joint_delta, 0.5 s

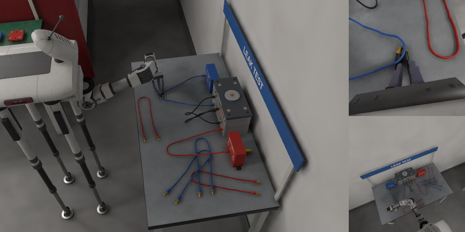R joints -1 108 -116 93 -81 103 167, 671 220 31, 10 -63 -77, -99 -17 0, 22. Torso joints 634. Base. Camera 556 -1363 1621, 9 64 -76, 99 -16 -2

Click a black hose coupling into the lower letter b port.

R497486488491488490498522 B500500500
